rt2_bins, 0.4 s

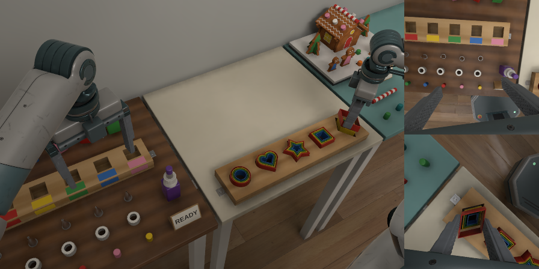R 389 -504 74, 0 0 -100, -38 92 0, 48. L 594 194 253, 0 0 -100, 0 -100 0, 128. Base. Camera 147 314 865, 47 -42 -78, -65 -76 2

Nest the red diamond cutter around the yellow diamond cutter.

0 128 128 110 128 128 128 166 128 128 128 128 128 128 0 128 128 128
